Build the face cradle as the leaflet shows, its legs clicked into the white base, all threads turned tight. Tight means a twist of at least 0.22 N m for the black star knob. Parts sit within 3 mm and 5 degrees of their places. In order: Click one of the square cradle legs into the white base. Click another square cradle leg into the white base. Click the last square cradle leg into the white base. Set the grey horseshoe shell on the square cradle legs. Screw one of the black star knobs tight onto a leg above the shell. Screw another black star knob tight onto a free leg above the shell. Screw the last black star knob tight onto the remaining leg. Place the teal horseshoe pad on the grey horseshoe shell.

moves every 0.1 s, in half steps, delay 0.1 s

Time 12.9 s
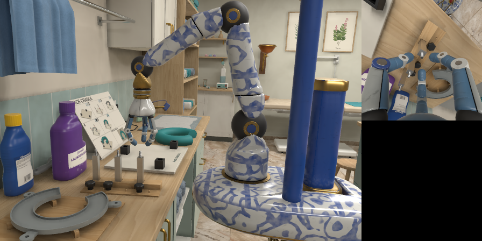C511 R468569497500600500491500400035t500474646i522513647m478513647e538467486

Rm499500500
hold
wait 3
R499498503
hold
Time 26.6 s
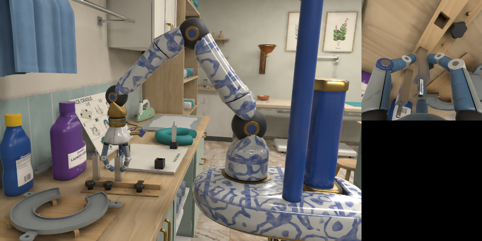C511 R447594498500600500491500400023t500480646i517510646m484509646e509479488

Rt500499500i498499499m502499499
Rt500503498i492495496m508495496
Rt500507496i487493493m514492493
R500498500t500508496
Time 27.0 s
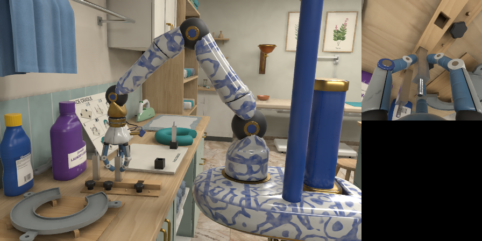C511 R447593498500600500491500400021t500481646i517509646m484508646e509479488

R500488500m512495494
R500472500
R500452500
R500438504
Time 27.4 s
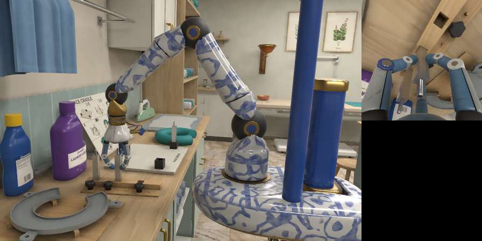C511 R447591498500600500491500400019t500482645i516508645m485508646e511478487

R498438522
R495446541
R492466568499502498500
R489486593499504498500
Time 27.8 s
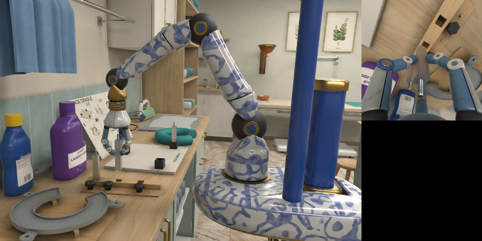C511 R446579502500600500492500400019t500482645i516508645m485508646e516475489

R487498605500504500500
R487502610503504501500
R489502609502504499500
R488502607500504500500
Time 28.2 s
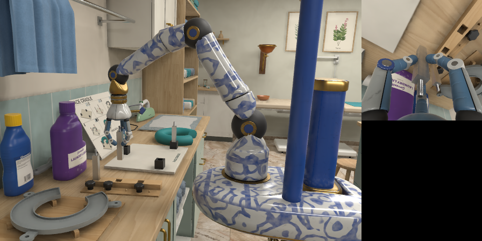C511 R443577523500600500489500401019t500482645i516508645m485508646e512478496

R488502607501504502500
R490502606501504502500
R490502606501504502500
R488502607503504501500
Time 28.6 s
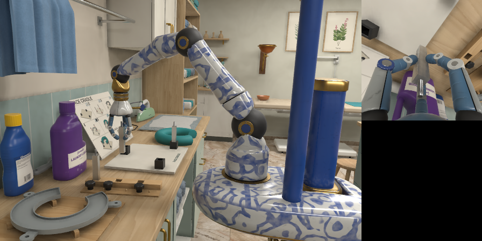C511 R441578546500600499486499401019t500482645i516508645m485508646e506485507

R488500607503504501500
R489500604
R490502597501504502500
R491502587
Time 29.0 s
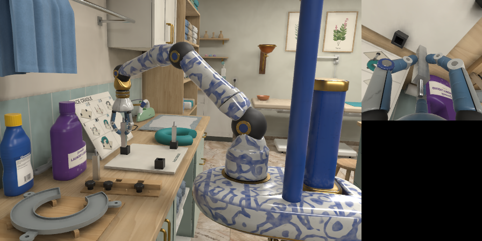C511 R438578569500600500484500401019t500482645i516508645m485508646e501497520

R494500563
R495500537501502502500
R497500515
hold
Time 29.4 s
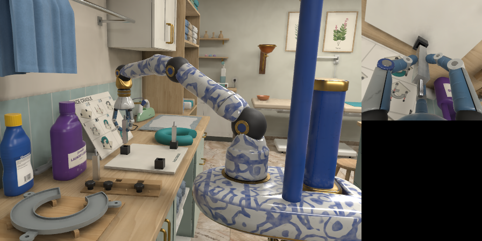C511 R437579583500600499482499402019t500482645i516508645m485508646e498508529

R500498500
Ri487496494
R500500500
R501510497
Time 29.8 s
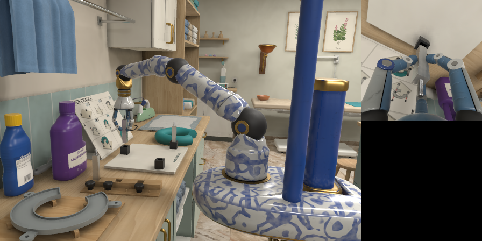C511 R436579583500600500482500402019t500482645i516508645m485508646e498509530

R500518496500502500500
R500518496
R499520498
R500524500
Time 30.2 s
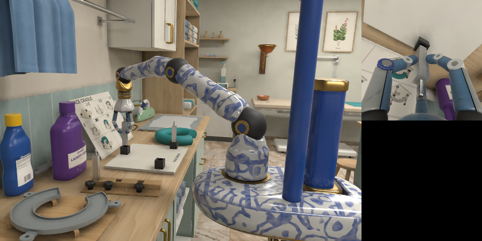C511 R436582583500600500481500402019t500482645i516508645m485508646e497509529

R500530500
R500530500e493506495
R500528500
R500516500501500502500m513495493
